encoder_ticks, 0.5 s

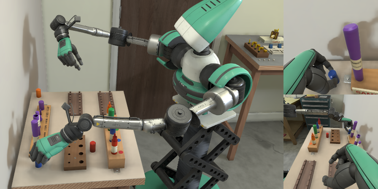R joints 97 49 -65 57 126 -102 -26, 530 -270 186, -48 31 -82, 53 85 0, 21, tips 15 22 124, 15 72 126, 7 43 74, -10 40 66, -22 39 60. L joints 87 13 -70 39 48 -41 51, 810 102 32, 30 -28 -91, -95 -21 -24, 8, tips 15 -30 124, 16 -64 125, 6 -43 72, -10 -40 64, -21 -39 58. Torso joints 220. Base. Camera 956 1001 843, -45 -73 -51, -88 47 9
3153,2609,1307,2700,3487,887,1752,21,15,22,124,15,72,126,7,43,74,-10,40,66,-22,39,60,3038,2193,1250,2495,2591,1585,2632,8,15,-30,124,16,-64,125,6,-43,72,-10,-40,64,-21,-39,58,220,0,0,2048

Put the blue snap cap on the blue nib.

3153,2610,1307,2701,3488,888,1752,21,15,22,124,16,73,125,7,43,74,-10,40,65,-21,39,60,3059,2210,1262,2532,2594,1543,2633,0,16,-40,121,17,-54,122,7,-43,67,-9,-40,58,-21,-39,54,220,0,0,2048
